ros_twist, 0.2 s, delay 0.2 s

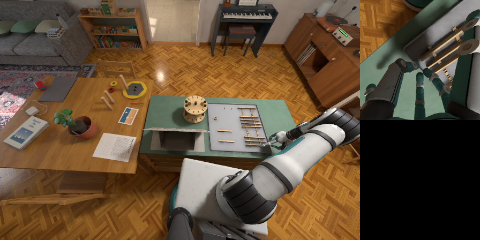R 496 -400 66, 1 16 -99, 99 16 3, 14, tips 0 -15 146, 113 -37 129, 9 12 147, -9 12 146, -112 -37 129. Base. Camera 9 197 995, 50 11 -86, 20 -98 0

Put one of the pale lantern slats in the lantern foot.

twist: {linear: {x: 0.001, y: 0.000, z: 0.002}, angular: {x: 0.00, y: 0.00, z: 0.00}}
gripper: {position: 0.015}
thumb: {thumb_x: 0.000, thumb_y: 0.000, thumb_z: 0.000}
index: {index_x: 0.000, index_y: 0.000, index_z: 0.000}
middle: {middle_x: 0.000, middle_y: 0.000, middle_z: 0.000}
ring: {ring_x: 0.000, ring_y: 0.000, ring_z: 0.000}
little: {little_x: 0.000, little_y: 0.000, little_z: 0.000}
cmd_vel: {linear: {x: 0.000, y: 0.000}, angular: {z: 0.00}}
